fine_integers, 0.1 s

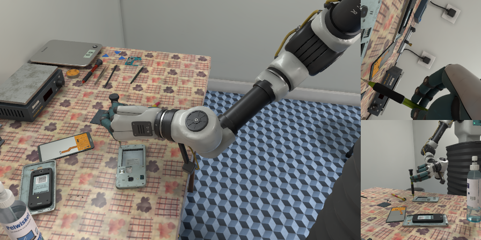R 300 -571 120, -9 -97 -22, 99 -10 2, 4, tips 15 37 124, 24 56 125, 6 57 125, -10 37 58, -21 40 53. Camera 508 -36 577, -45 -62 -65, -82 58 1
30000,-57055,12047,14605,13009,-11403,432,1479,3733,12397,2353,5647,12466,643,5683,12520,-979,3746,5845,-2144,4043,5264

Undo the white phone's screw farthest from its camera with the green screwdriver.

29801,-56991,11895,11963,14833,-9252,0,1810,6432,11201,2133,4389,12006,520,4218,11737,-991,3739,5833,-2109,4050,5260
